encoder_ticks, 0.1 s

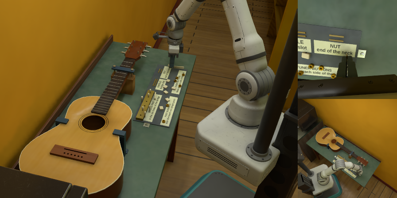R joints 13 31 115 0 34 -53, 527 -111 28, 0 0 -100, 64 -77 0, 2. Torso joints 429. Base. Camera -341 1083 940, 51 -61 -61, -74 -67 5
2200,2405,3352,2048,2433,1444,2,429,0,0,2048

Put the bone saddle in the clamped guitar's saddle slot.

2162,2366,3375,2048,2451,1488,0,429,0,0,2048
